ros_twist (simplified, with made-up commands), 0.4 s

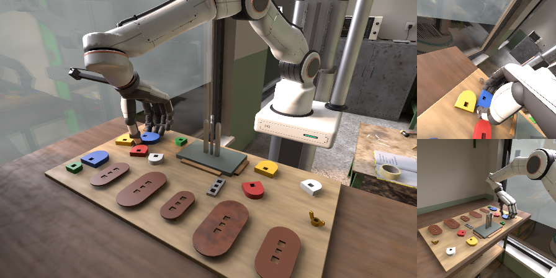R 564 -326 33, 0 0 -100, -98 -21 0, 51, tips 21 32 176, 30 104 178, 6 105 177, -18 100 173, -39 103 155. Base. Camera 1054 184 380, -77 -44 -47, -51 86 1

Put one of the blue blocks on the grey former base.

twist: {linear: {x: 0.001, y: 0.033, z: 0.091}, angular: {x: 0.00, y: 0.00, z: -0.02}}
gripper: {position: 0.036}
thumb: {thumb_x: 0.000, thumb_y: 0.000, thumb_z: 0.000}
index: {index_x: 0.001, index_y: -0.005, index_z: -0.001}
middle: {middle_x: 0.000, middle_y: 0.000, middle_z: 0.000}
ring: {ring_x: 0.000, ring_y: 0.000, ring_z: 0.000}
little: {little_x: 0.000, little_y: -0.003, little_z: 0.000}
cmd_vel: {linear: {x: 0.000, y: 0.000}, angular: {z: 0.000}}
